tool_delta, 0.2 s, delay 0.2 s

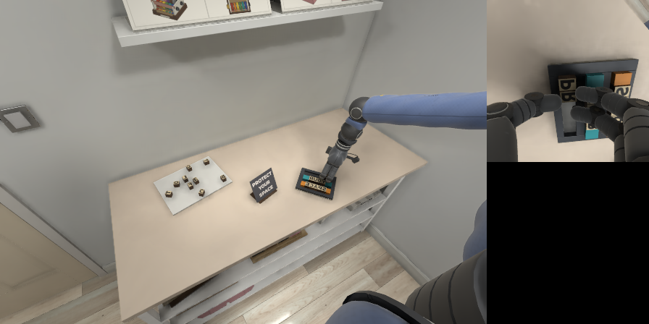R 387 778 696, -13 99 -1, -50 -7 -86, 15, tips 0 -20 159, 15 19 161, -15 15 158. Camera 810, 0 70 71, 100 0 0

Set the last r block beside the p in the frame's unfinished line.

R501500503501500500485t500503498i500494498m500500500
